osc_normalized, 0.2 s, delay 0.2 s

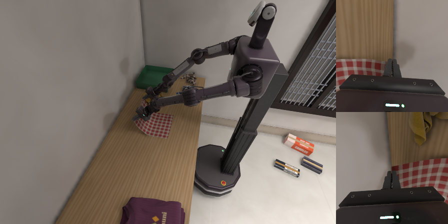R 754 -84 181, 76 0 -65, -65 0 -76, 2. L 755 169 182, 76 14 -63, 64 -8 76, 2. Base. Camera 347 992 1145, 13 -70 -70, -98 -20 2

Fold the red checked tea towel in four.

[0.000, 0.000, 0.000, 0.000, 0.000, 0.000, 1.00, 0.000, 0.000, 0.000, 0.000, 0.000, 0.000, 1.00, 0.000, 0.000, 0.000]
